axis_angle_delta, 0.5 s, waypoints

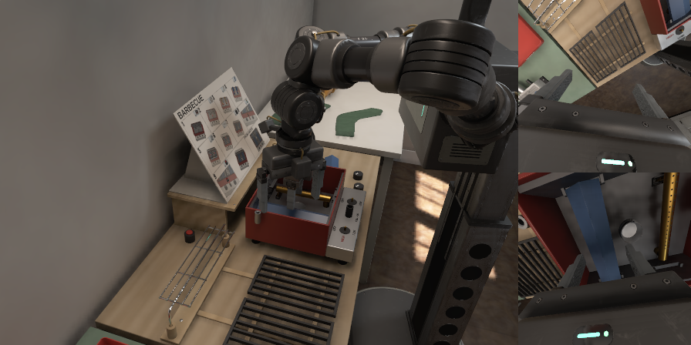R 439 84 145, 0 0 -100, -24 -97 0, 73. L 451 389 358, 0 0 -100, -87 -50 0, 110. Base. Camera 446 1085 859, 8 -84 -53, -99 -11 2

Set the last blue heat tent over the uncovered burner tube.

right position: -4.3 -14.6 3.8; rotation: 0.01 0.02 -1.00 27.8; gripper: 7.6
left position: 0.0 -0.1 0.0; rotation: 0.95 -0.30 -0.02 0.1
base: 0.0 0.0 0.0
